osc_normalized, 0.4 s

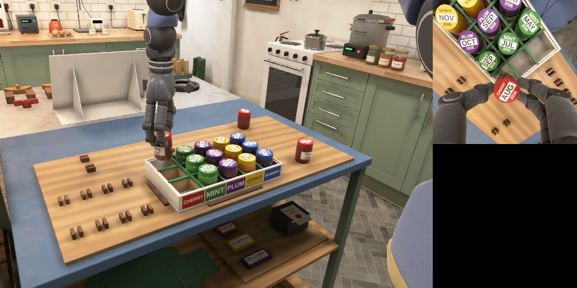R 528 -663 149, 0 0 -100, 23 97 0, 40, tips 0 -30 176, 15 33 178, -15 32 178. Base. Camera 424 172 525, -5 -90 -43, -100 3 5

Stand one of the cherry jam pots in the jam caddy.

[0.001, 0.002, -0.024, 0.000, 0.000, 0.000, 0.66, 0.000, 0.000, 0.000, 0.000, 0.000, 0.000, 0.000, 0.000, 0.000, 0.000, 0.000, 0.000]
